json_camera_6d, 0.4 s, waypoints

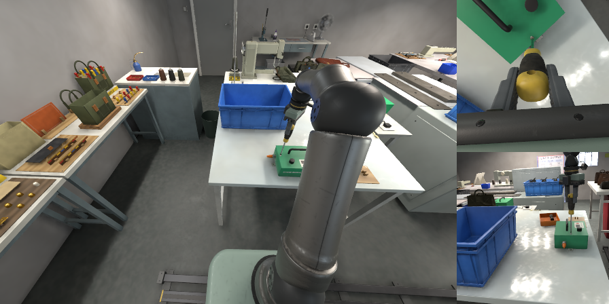R 286 -103 714, 0 70 72, -65 54 -53, 31. Base. Camera 703, 0 -69 -72
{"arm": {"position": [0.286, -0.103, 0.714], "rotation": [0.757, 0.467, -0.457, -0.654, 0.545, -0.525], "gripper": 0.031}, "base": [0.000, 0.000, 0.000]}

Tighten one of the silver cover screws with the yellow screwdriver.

{"arm": {"position": [0.286, -0.102, 0.712], "rotation": [0.969, -0.181, 0.167, 0.247, 0.698, -0.672], "gripper": 0.021}, "base": [0.000, 0.000, -0.001]}
